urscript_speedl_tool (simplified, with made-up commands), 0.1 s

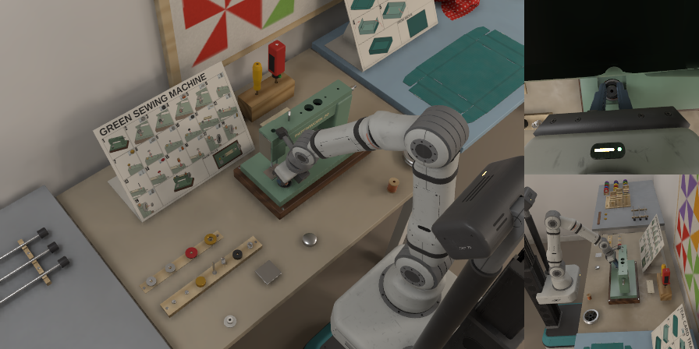R 68 1225 927, -24 93 27, 75 0 66, 19. Base. Camera 2079, 0 79 61, 100 0 0

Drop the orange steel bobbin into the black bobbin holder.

speedl(in_tool([0.000, 0.000, 0.000, 0.00, 0.00, 0.00]), a=5)
rq_move(255)
set_base([0.000, 0.000, 0.00])
